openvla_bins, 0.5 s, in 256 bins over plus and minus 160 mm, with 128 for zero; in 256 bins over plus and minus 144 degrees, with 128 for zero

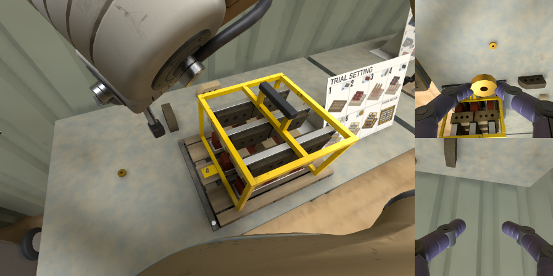R -161 -95 364, -43 -13 89, -83 44 -34, 42, tips 0 -30 146, 0 29 146. L -437 2 349, 40 44 81, -31 -76 57, 22, tips 0 20 146, 0 -19 146. Base. Camera 610, 0 -60 -80

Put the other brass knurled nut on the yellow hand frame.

127 128 128 128 128 128 84 128 128 128 128 128 128 127 128 128 128 128 128 14 128 128 128 128 128 128 128 157 142
